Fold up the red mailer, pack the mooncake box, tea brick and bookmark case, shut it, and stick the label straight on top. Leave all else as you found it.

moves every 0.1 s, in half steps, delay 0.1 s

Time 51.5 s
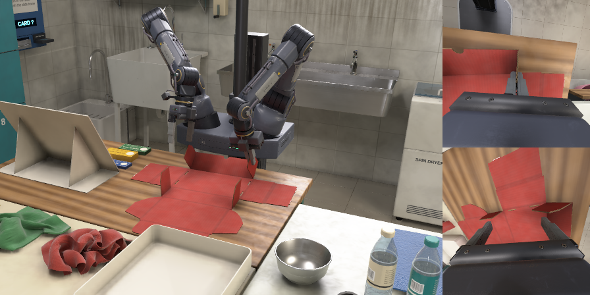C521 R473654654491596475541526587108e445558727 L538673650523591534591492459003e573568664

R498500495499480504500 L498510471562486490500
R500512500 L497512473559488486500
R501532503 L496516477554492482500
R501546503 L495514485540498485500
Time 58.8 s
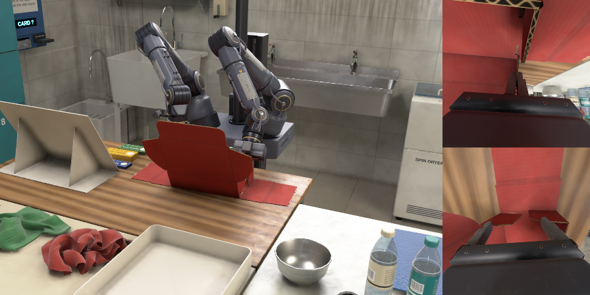C521 R470668647497600491534510594108e441570712 L527673618476572435594500466012e511572697

R499508504499500502500
hold
hold
hold
hold
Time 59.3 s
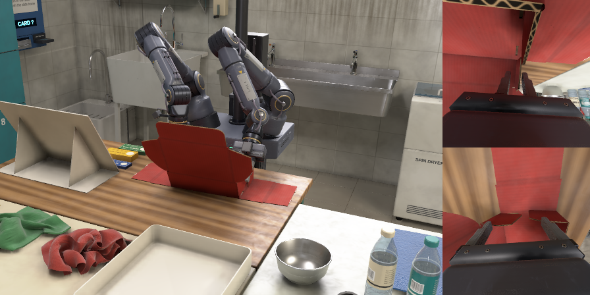C521 R470668647497600491534510594108e441570712 L527674618476572435594500466025e511572697

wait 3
L502488511515500495500
R499508502497500501492 L507480522530500490496
R500508504 L508482524532500489500
L506476507520500493500e643436474
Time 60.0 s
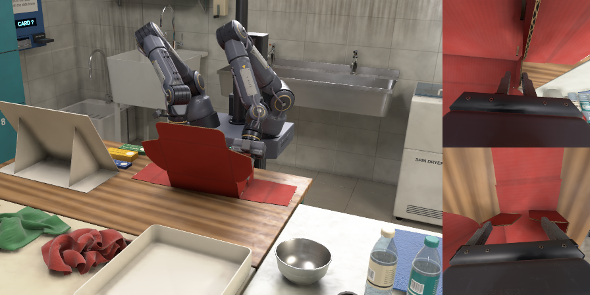C521 R470668647497599490534510594108e441570712 L528672620479581445594501466025e530558695

L500472496512502496500e539480504
R499510502500502500494 L501478503517502494497e434516537
R499510504 L502482516528500487500
R499512508500500500492 L509480516534498485494
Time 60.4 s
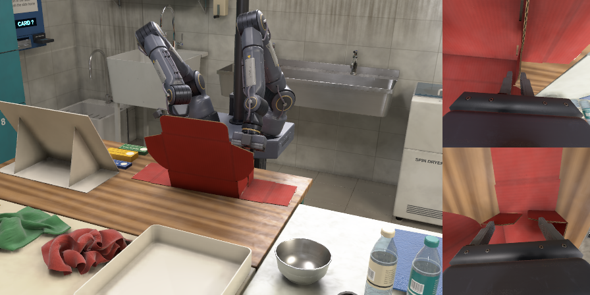C521 R471668647497599490534510594096e441570712 L528667621483588457594501465018e527558700

R502512511502500501500 L518480515535498486500
R502510511504500500495 L536484512535500486500
R503512514 L569490505535500488500
R504512512505500498496 L595500498532500489496
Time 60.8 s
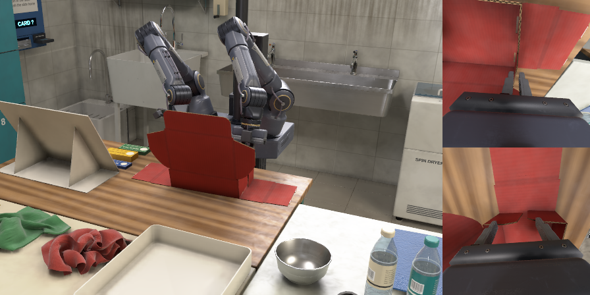C521 R471669648497600491534510594083e441570713 L533663623493598480594500465011e519564697

R503512514507500498500 L607514496524500492500
R504512512507500498494 L603524495518500498495e544510425
R503514514507500498500 L602530492515500499500e554512422
R504512512507500498500 L599536489511500500500e550520425
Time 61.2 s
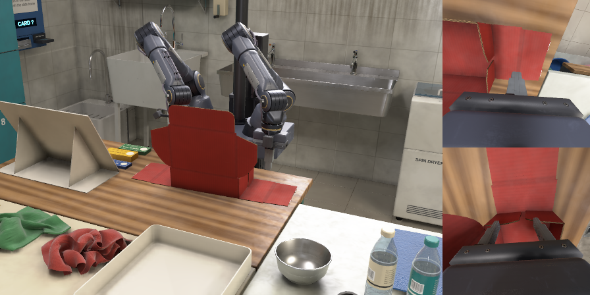C521 R471669649498600493534507594073e441570712 L555667622497600497594502466000e528567681

R503514514510500497500 L595546487e547528428
R503514514510500497500 L581558491501500498500e540532434
R503516514508500497500 L560572493
R504516512505500498497 L536568497
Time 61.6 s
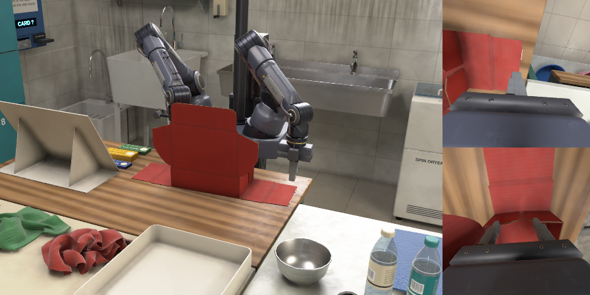C521 R472669650499600497534503594072e441571712 L572676620497600501594503466000e535571670

R502516511 L517540500
hold
hold
hold
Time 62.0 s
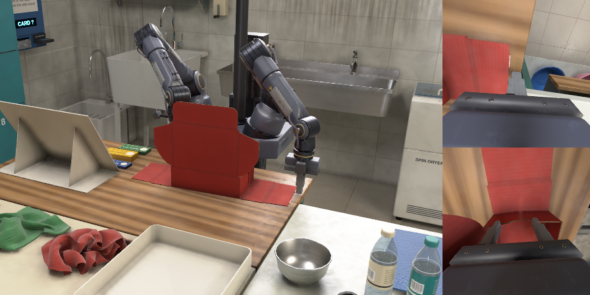C521 R472669650500600498534502594069e440571711 L577685619498600501594503466000e538576664

hold
hold
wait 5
L496510505498500495500
L495522509496500488500
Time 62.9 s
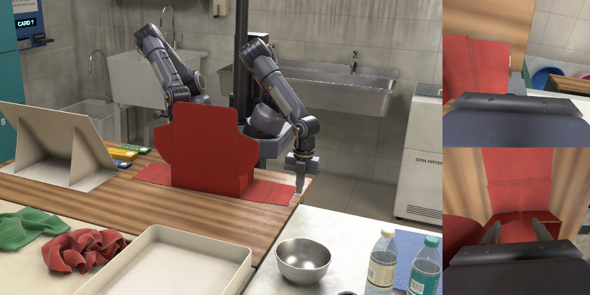C521 R472669650500600498534502594068e440571711 L576686620499600500594501466000e537577664

L487516510
L485504511
L486488508
L490474505500500500500
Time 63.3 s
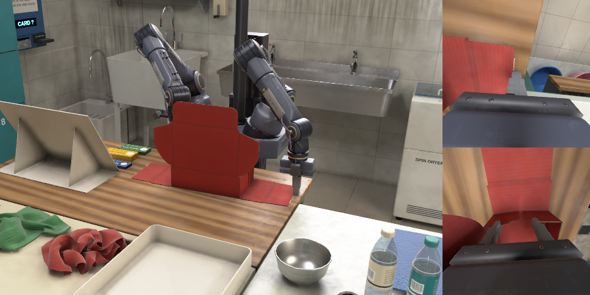C521 R472669650500600498534501594068e440571711 L575687621504600499594496466000e533577666

L487464506
L484460507
L479460509
R501516509503500499500 L474460511
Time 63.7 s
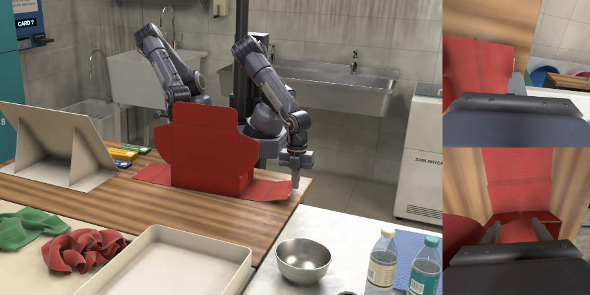C521 R472669650500600498534501594068e440571711 L573679622505600499594495466000e530574671

L470462512
L472468511
L497484501502500507500e521486502
L527502491504500512500
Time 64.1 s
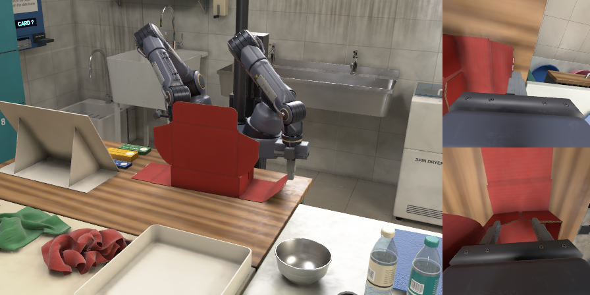C521 R472669650500600498534501594068e440571711 L569673623503600499594497466000e529570675

L540530485503500514500
L532550489504500512500
L519562495504500512500
L504558500504500512500
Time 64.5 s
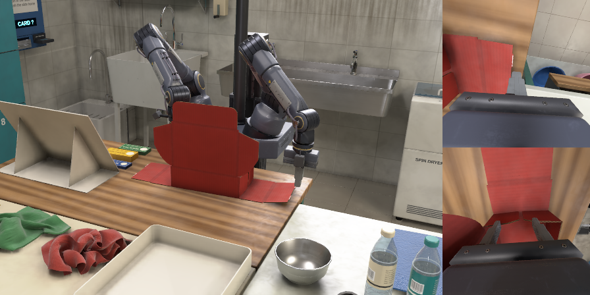C521 R472669650500600498534501594068e440571712 L576683620494600503594507466000e539575665

L489536506504500512500
L479508509504500512500
L477476508506500517500
L479456509508500524500
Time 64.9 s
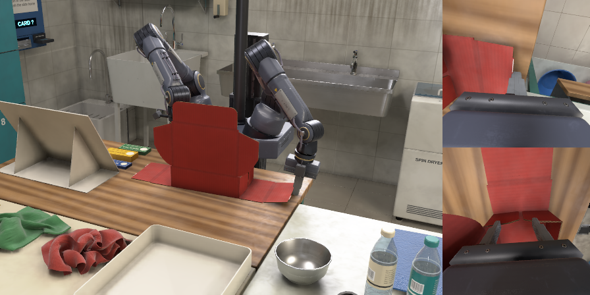C521 R472669650500600498534501594068e440571711 L573686621484599506593517467000e543576662

L472440513511500532500
L464434516513500533500
L454428519511500532500
L449428521509500527510
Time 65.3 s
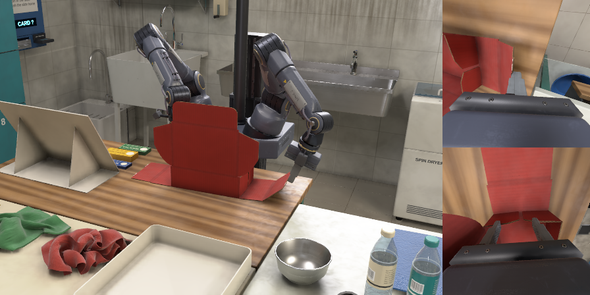C521 R472669650500600499534501594068e440571711 L567673624463592514586540469000e551570665

L446432522507500520509
L452444520504500512531
L465462514
L480480507499500502540
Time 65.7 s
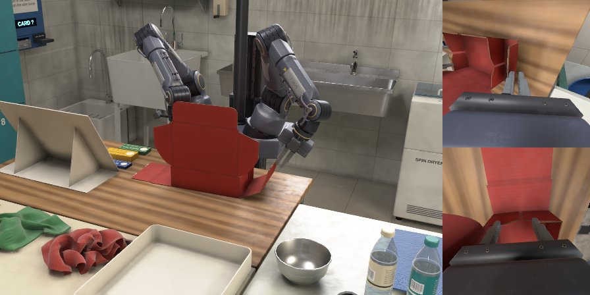C521 R472669650500600498534501594068e440571711 L557661627454587517582549470008e551564672

L490492505501500498540
L492496503499500497540
L492498503499500497540
L487498506499500497540
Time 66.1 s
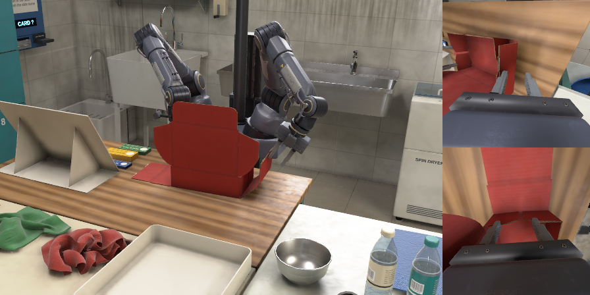C521 R472669650500600498534501594068e440571711 L556660628455588516583548470048e550563673

L466500515499500497532
L445504521
L437518525500500500500
L439534524e477502508
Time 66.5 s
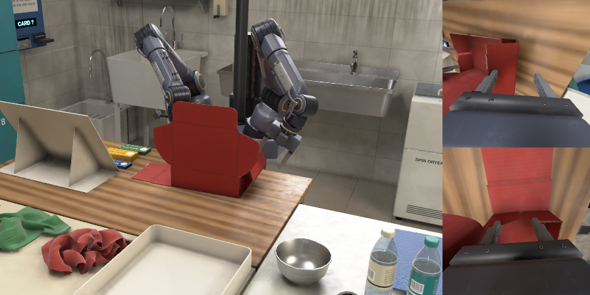C521 R472669650500600498534501594068e440571711 L546661631456588516583547470080e546561677

L449546521
L457548518500500500479
L466528517
L469506514499500497460
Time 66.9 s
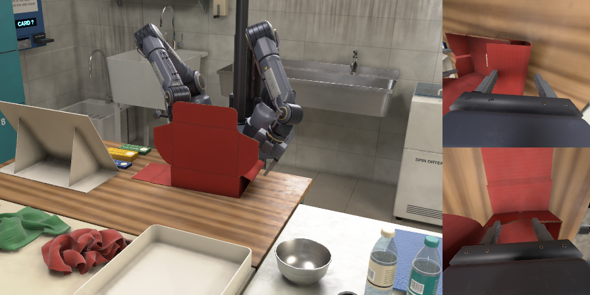C521 R472669650500600499534501594068e440571711 L537670635455588516583548470080e542563677

L466496515497500492460
L467498513495500490472
L477500510
hold
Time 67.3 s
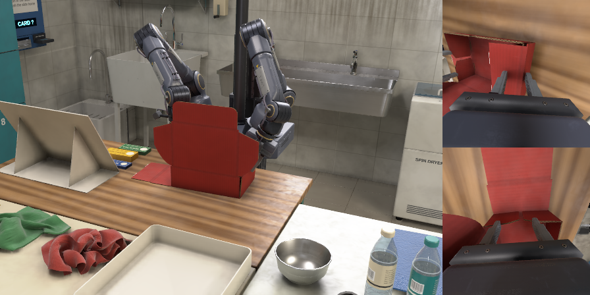C521 R472669650500600498534501594068e440571711 L531669637460591514585543469039e537561682

hold
L500510504499502485500
L500518506498502471500
L499524508498502467500
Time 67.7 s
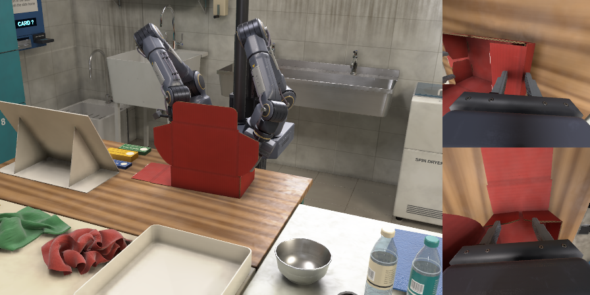C521 R472669650500600498534501594068e440571711 L531671637469594514588534468038e532563684

L501526509500502466500
L504526512505502465500
L504528517509502467500
L507530520514504469500
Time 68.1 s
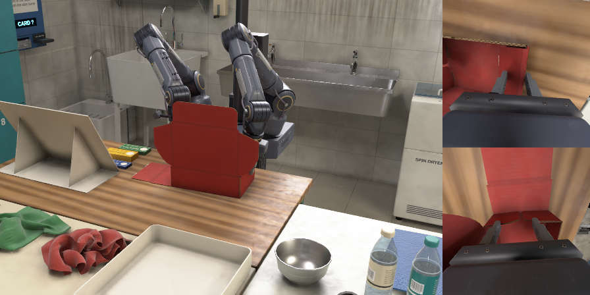C521 R472669650500600498534501594068e440571711 L531676639492598516594513468038e519569688

L510534523520504471497
L511536526523504474500e448564484
L510534523523504479497e451568483
L508524518518502486497e467552485
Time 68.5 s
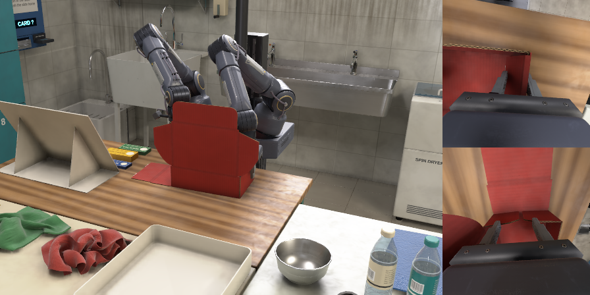C521 R472669650500600498534501594068e440571711 L533682643510595531594501466038e508581686

L506514511511500494490e485528490
L509504504503500497480
L516500498500500500462
L514496497
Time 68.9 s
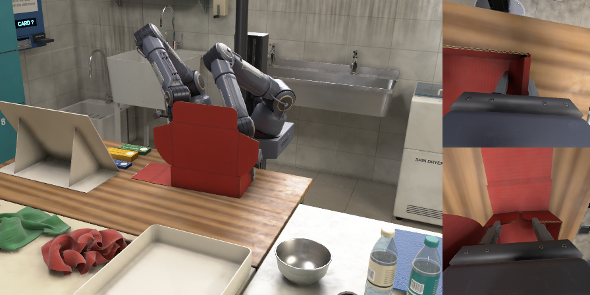C521 R472669650500600498534501594068e440571712 L534684644512593535594501466026e507584684

L515498495
R502516507 L507500498500500496500
hold
L504500500
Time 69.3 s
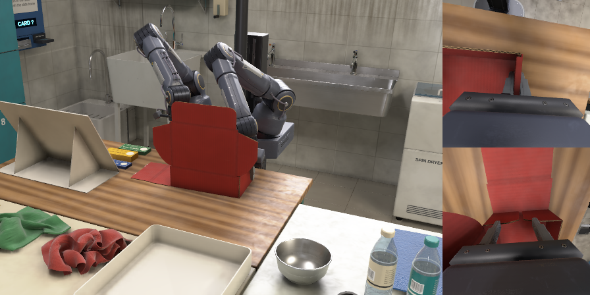C521 R472669651500600498534502594068e440571712 L536683644513593535594500466009e508584684

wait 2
L504506500500500500509
L504512500
L504520500
L504526500
L504532500
L506528502
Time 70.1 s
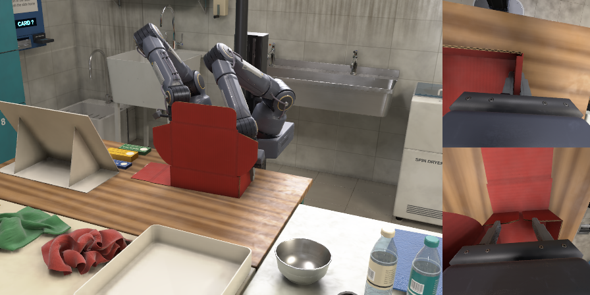C521 R472669651500600498534502594068e440571711 L536685643512594533594500466010e507584683

hold
R500516506504500500503 L507522505
R500516506504500500503
R500516506504500501503
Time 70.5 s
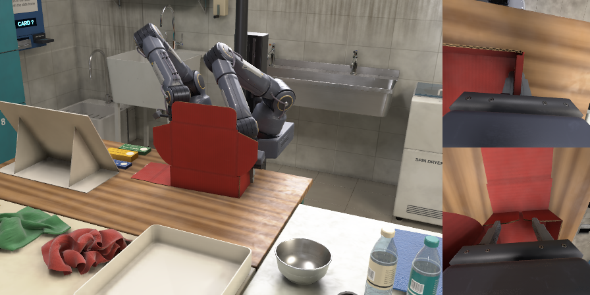C521 R472669651501600498534501594068e440572711 L536686643511595530594500466010e507584684

hold
hold
hold
hold
R500490517503510499479 L508512507
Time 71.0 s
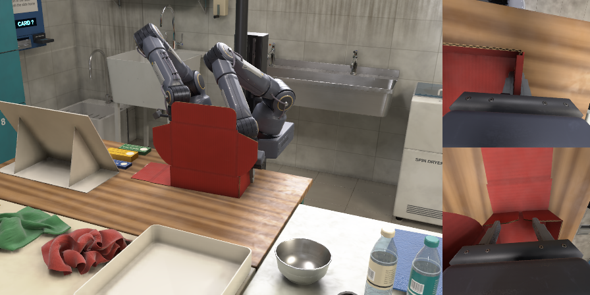C521 R472669651500600499533501594070e441572711 L536686643511595530594500466010e507584684

R497468529503520499472 L508506507
R487464527500540500500
R475480527500560500493 L506504507
R465494525500570500500
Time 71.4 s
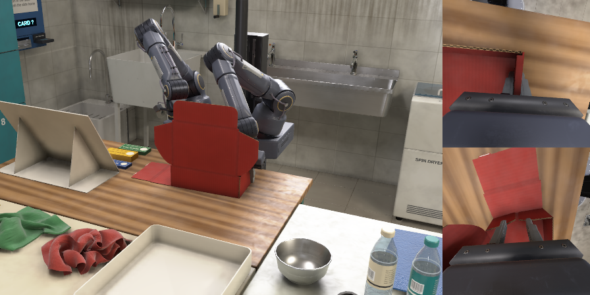C521 R469664656500600500558500582035e441566718 L536685643512594531594500465010e507584684

R462498526500572500494
R465500525500570500500e495488524
R463500524502572501493
R463500524502570501500
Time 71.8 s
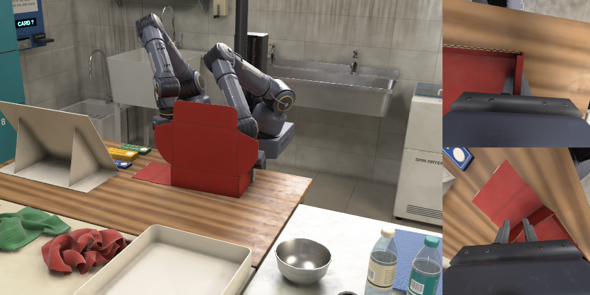C521 R460664661500600500591500542022e440563724 L536685643512594532594500465010e507584684

R463500524500570500493
R463502524500570500500
R458506526500568500494
R451512526500560500500
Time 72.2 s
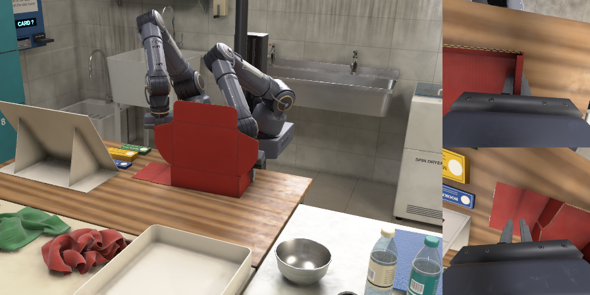C521 R452665666500600499600500491008e440560729 L536685643512594532594500465010e507584684

R442520527500550500492
R430536525499532497500
R422556524499516497500
R437580519
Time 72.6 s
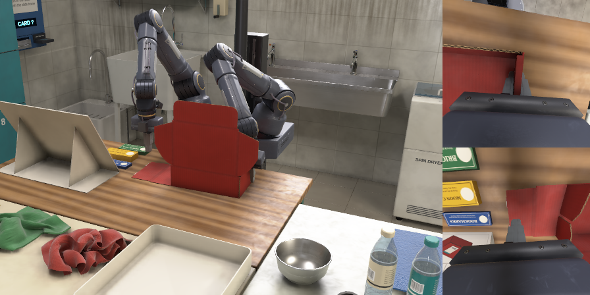C521 R437672671502600499594498466000e436561730 L536685643512594532594500465010e507584684

R461588513
R484560507500498500500
R497522503
hold
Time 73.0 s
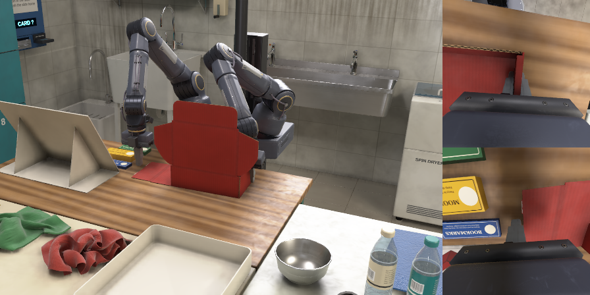C521 R432685673502600499594497466000e432567725 L536685643512594532594500465010e507584684

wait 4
R503498499
hold
hold
hold
R507512505502502505500
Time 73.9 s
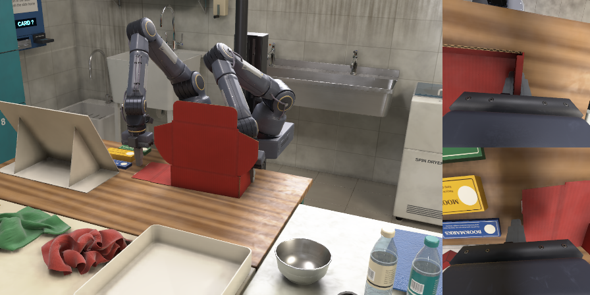C521 R432685673502600499594498466000e432567725 L536685643512594532594500465010e507584684

R510522508504502512500
R516518504
R518502498
R516488498
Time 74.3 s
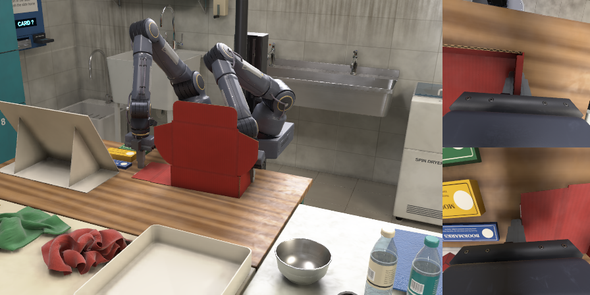C521 R434688673497600501594503465000e436567721 L536685643512594532594500465010e507584684

R510476497
R512464496
R516458493
R520458493
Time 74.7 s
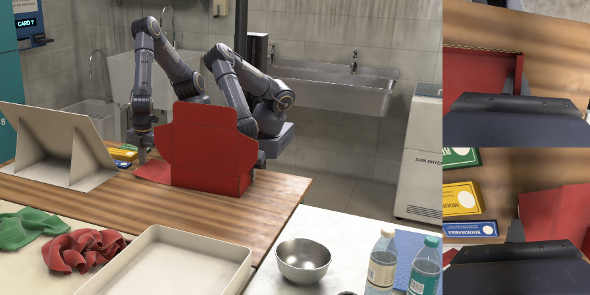C521 R435682673496600501594504465000e437564724 L536685643512594532594500465010e507584684

R525458490
R532462489
R530466488
R504482500498500495500
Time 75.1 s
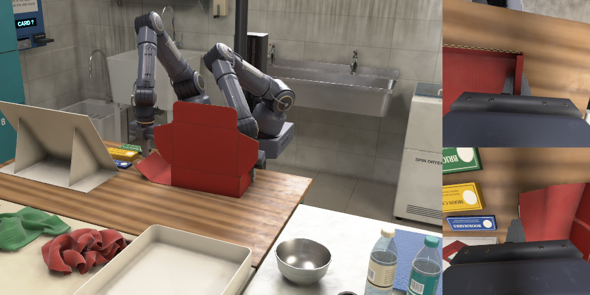C521 R440674672496600501594504465000e440561727 L536685643512594532594500465010e507584684

R472502511495500490500
R462530515494500487500
R467552513494500487500
R484564509494500487500
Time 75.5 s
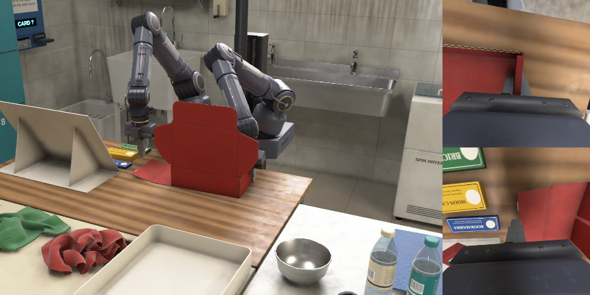C521 R433680674504600498594496465000e433564728 L536685643512594532594500465010e508584684

R497556501494500487500
R512534496495500490500
R522508493495500490500
R526478495494500483500
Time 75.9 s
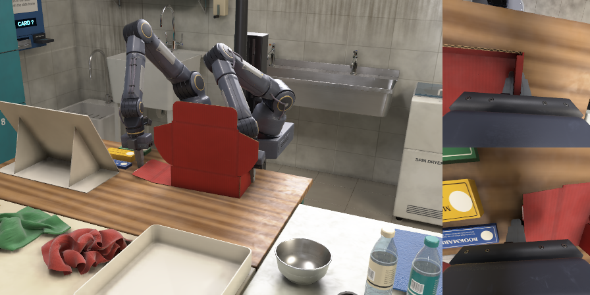C521 R435687673513599495593486465000e428569726 L536685643512594532594500465010e507584684

R524456494490500475500
R530440490488500470500
R535432486487500467500
R545426483488500470500
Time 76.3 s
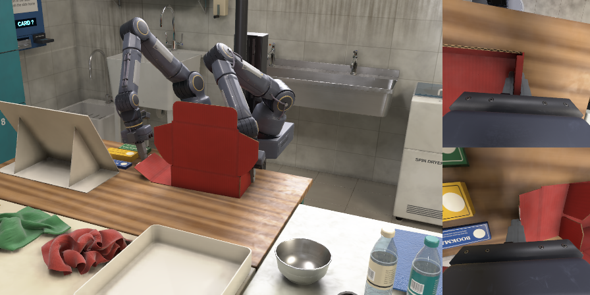C521 R440676671532594488588466467000e423568736 L536685643512594532594500465010e507584684

R552428482489500474510e490494532
R557434479493500480509
R550444483497500486531
R537462487
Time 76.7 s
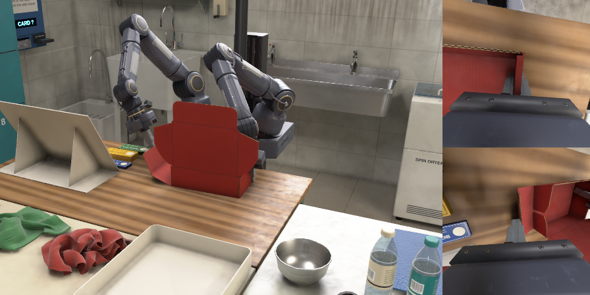C521 R450663668545587483582452469000e423566741 L536685643512594532594500465010e507584683

R519482495498500499540
R512492496499500502540
R510496497501500503540
R511498498501500503540
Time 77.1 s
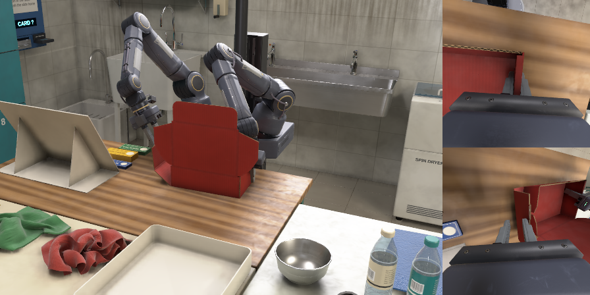C521 R452660666545588483582452469040e424564741 L536685643512594532594500465010e507584683

R517500496501500503539
R535502488
R555506480
R564518478
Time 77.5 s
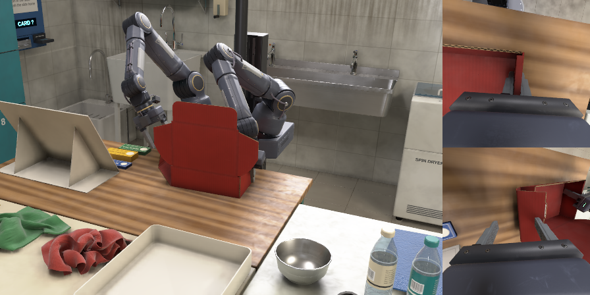C521 R459660664544588483582452469079e426564738 L536685643512594532594500465010e507584683

R562532479
R554546482
R544548485499498502479
R537528488
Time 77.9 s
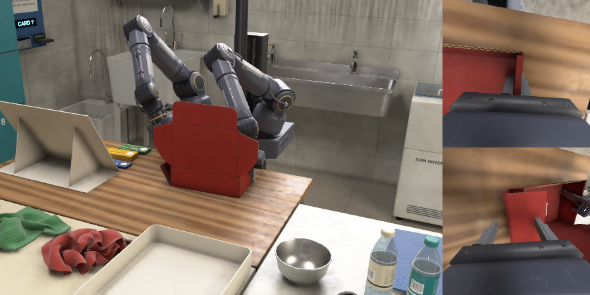C521 R470669660544588483582453469079e428568728 L536685643512594532594500465010e507584684

R531506491501500503460
R534496490502500507465
R534498490503500510500
R526500493503500508500
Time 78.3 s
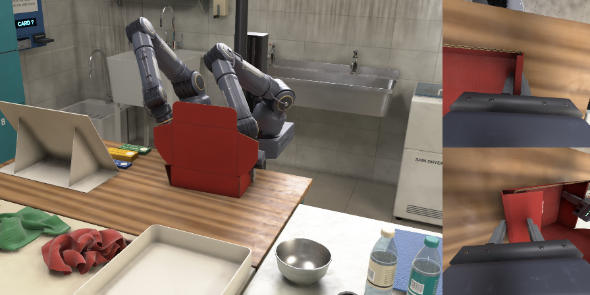C521 R477669657541590484584456469038e433567724 L536685643512594532594500465010e507584684

hold
hold
hold
R503510503509498510500
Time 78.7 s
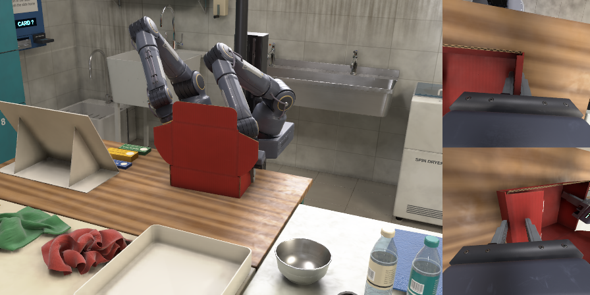C521 R478669657539591485585458468038e434566723 L536685643512594532594500465010e507584683

R505520504517498522500
R507524505521498528500
R505524508522498526500
R504524512526498523500
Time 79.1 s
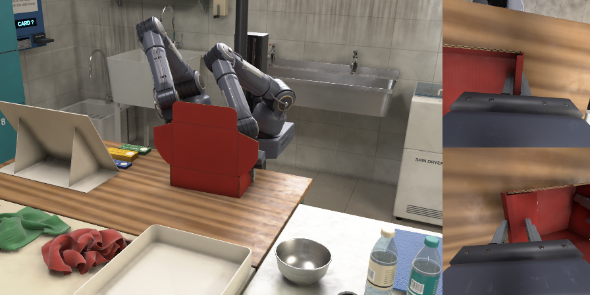C521 R479673658524597498591476465038e444566715 L536685643512594532594500465010e507584684

R505526515528498522500
R505530519530496516500
R508532523532496510497
R507534526535496505497
